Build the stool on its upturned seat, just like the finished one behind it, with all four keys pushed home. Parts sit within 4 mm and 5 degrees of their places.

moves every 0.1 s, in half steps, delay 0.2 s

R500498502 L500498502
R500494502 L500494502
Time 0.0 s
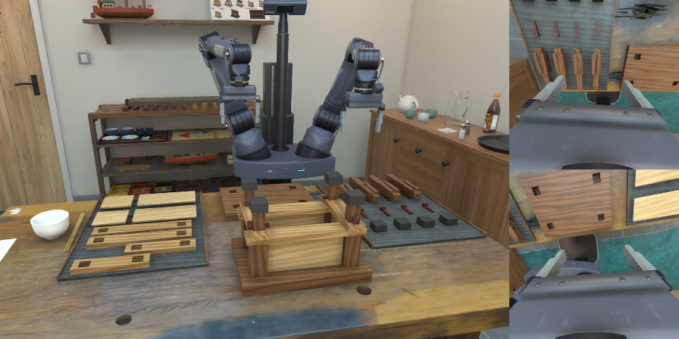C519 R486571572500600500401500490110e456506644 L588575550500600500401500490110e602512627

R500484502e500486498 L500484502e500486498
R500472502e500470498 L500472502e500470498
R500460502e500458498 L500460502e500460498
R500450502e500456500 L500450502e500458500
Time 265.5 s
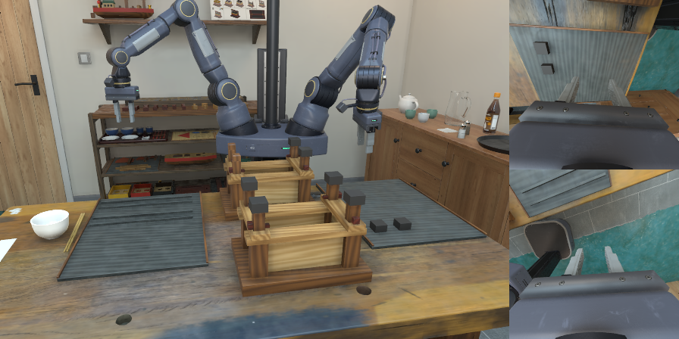C519 R378574590500600500400500504040e432476631 L594589535508599514485487598056e608490591

L555582416487498506500
L554580418487498506500
L552580418489498506500
L547576425488498504500
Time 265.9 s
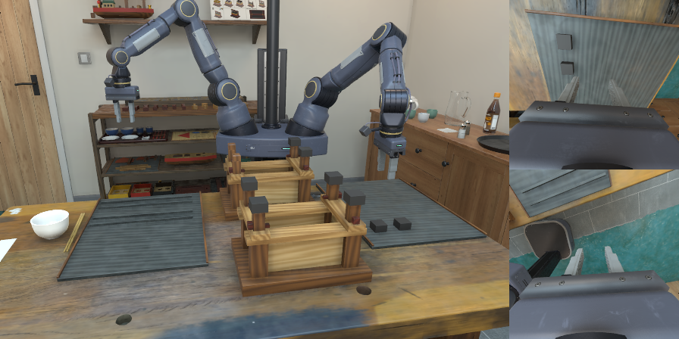C519 R378574590500600500400500504040e432476631 L606606517503600507484494598056e615506578

L535572443490498503500
L522564465492498503500
L510554483
L501534492
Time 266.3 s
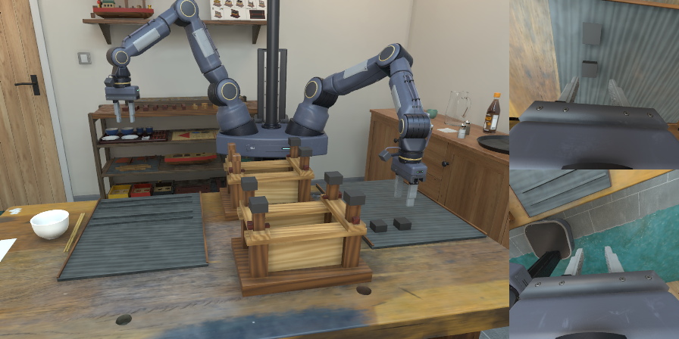C519 R378574590500600500400500504040e432476631 L614622505500600501482499598056e618521570

L498516498
hold
L498500502
hold
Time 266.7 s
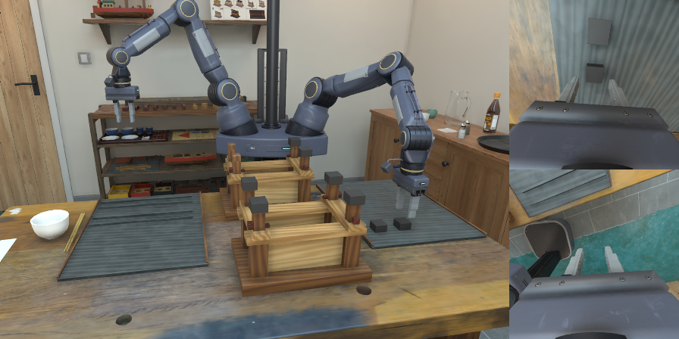C519 R378574590500600500400500504040e432476631 L615627503500600500482500598056e618525569

hold
hold
L498498500
hold
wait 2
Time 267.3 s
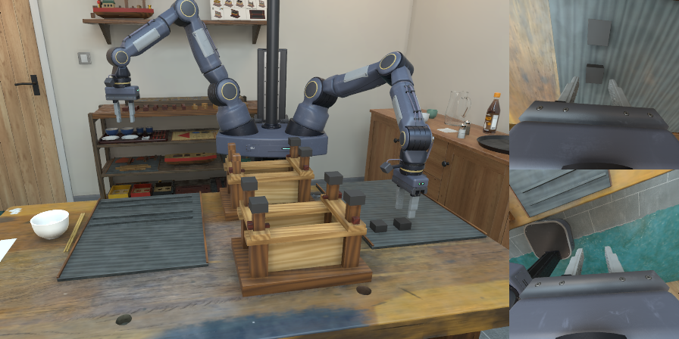C519 R378574590500600500400500504040e432476631 L614627503500600500482500598056e618525569

L498512502
L498526502
L498536502
L498540502
L498538502
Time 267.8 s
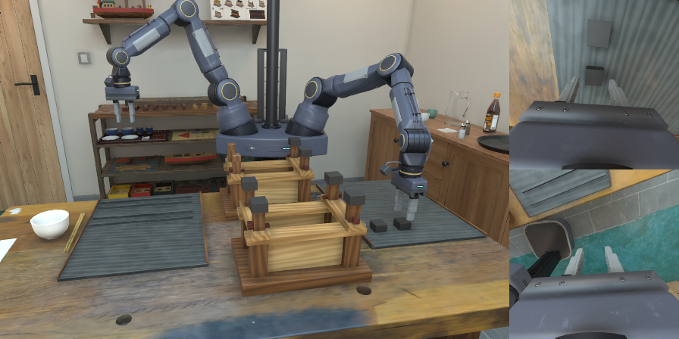C519 R378574590500600500400500504040e432476631 L614631503500600500482500598056e618528567

L500528502
L500514502
hold
hold
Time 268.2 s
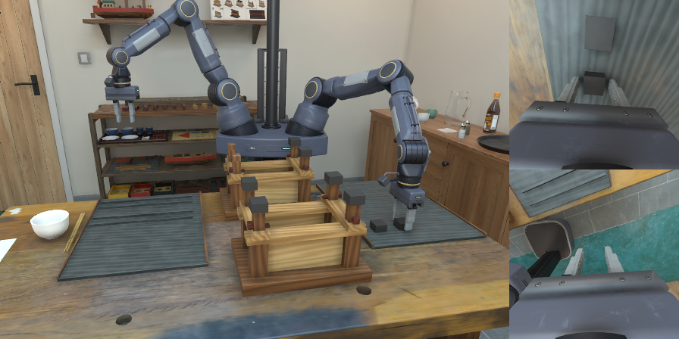C519 R378574590500600500400500504040e432476631 L614638503500600500482500598056e617532566

L500498502500500500460
L500498500500500500460
L500498500500500500460
hold
L500498502500500500460
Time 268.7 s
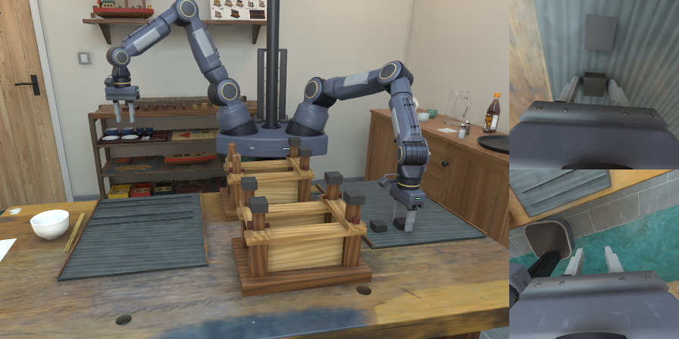C519 R378574590500600500400500504040e432476631 L614638503500600500482500598051e617532565

L500500502500500500462
hold
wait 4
L500482502
L498460502
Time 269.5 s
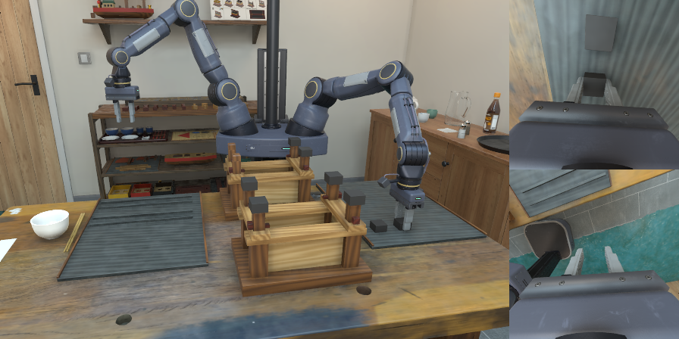C519 R378574590500600500400500504040e432476631 L614638503500600500482500598037e617532565

L488434504
L477416507
L455406512e489434524
L434402517
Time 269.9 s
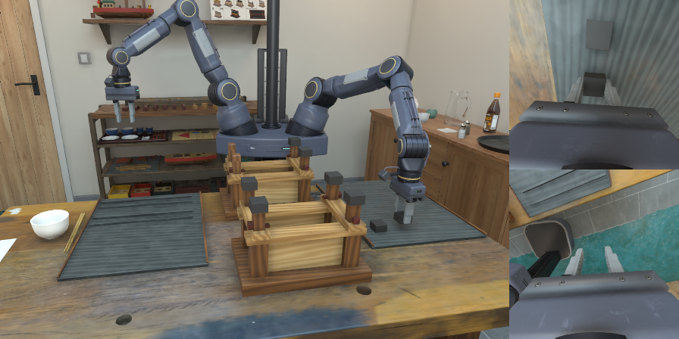C519 R378574590500600500400500504040e432476631 L612628504500600500482500598037e616523568

L422400518
L420402519
L416402519
L416404521
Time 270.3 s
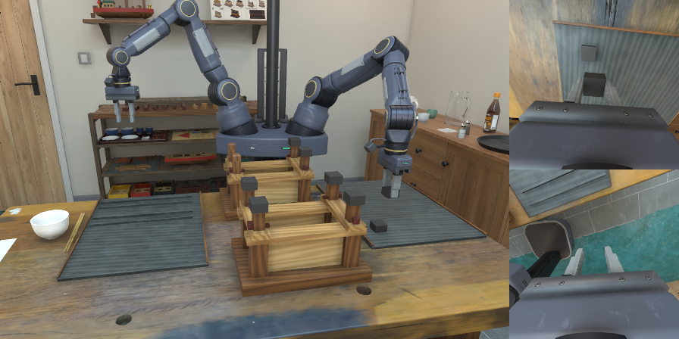C519 R378574590500600500400500504040e432476631 L598607507500600500482500598037e611507574

L410408522
L404414523
L396430524
L388444525
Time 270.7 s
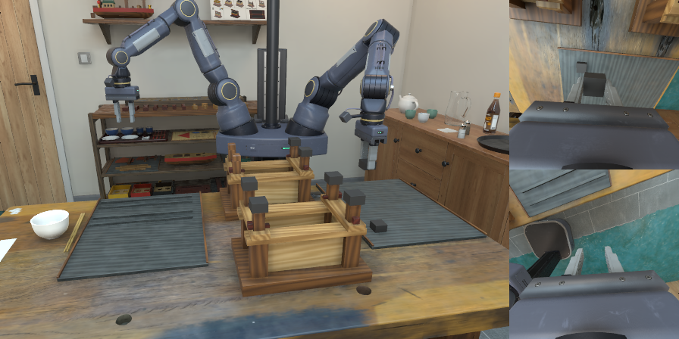C519 R378574590500600500400500504040e432476631 L581589510500600500482500598037e605498578

L381464528e459488491
L377480528e457496481
L373492529
L377498528
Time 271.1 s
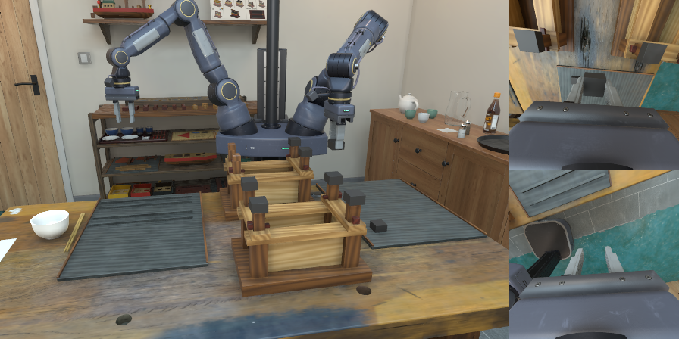C519 R378575590500600500400500504040e432476631 L557577516501600500482500598037e596492579

L379502528
L377504528
L377504528498502502500
L373504531
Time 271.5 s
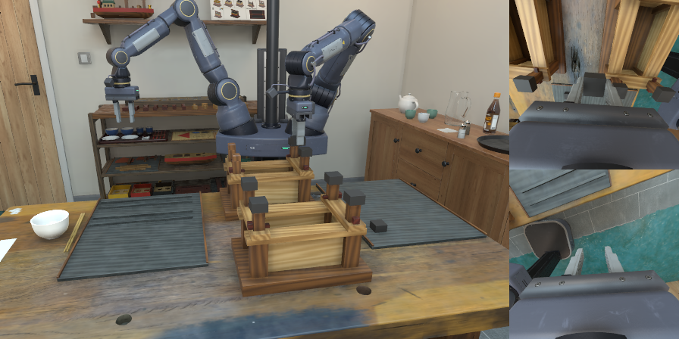C519 R378575590500600500400500504040e432476631 L529576522501600500482500598037e582492573

L377504528
L383508528
L402514523
L430520517e444528487
